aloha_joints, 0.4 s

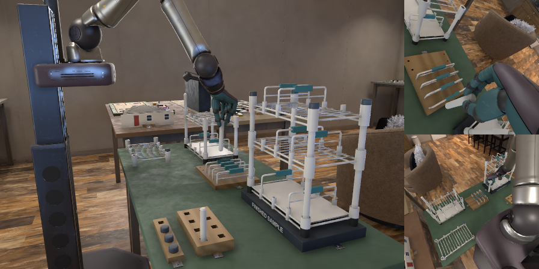R joints 40 59 -4 89 -114 -43 49, 504 -251 260, 0 0 -100, 82 57 0, 8, tips 16 34 124, 23 56 125, 6 58 125, -10 42 56, -22 42 50. Torso joints 887. Base. Camera 83 -1282 481, 31 92 -23, 95 -32 -1
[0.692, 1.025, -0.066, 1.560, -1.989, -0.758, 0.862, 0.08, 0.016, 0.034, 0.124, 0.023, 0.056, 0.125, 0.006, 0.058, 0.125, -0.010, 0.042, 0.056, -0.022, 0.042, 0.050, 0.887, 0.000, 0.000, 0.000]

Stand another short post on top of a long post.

[0.477, 0.974, -0.041, 1.519, -2.085, -0.768, 1.007, 0.00, 0.016, 0.043, 0.121, 0.023, 0.052, 0.123, 0.006, 0.052, 0.123, -0.010, 0.042, 0.057, -0.021, 0.041, 0.051, 0.888, 0.000, 0.000, 0.000]
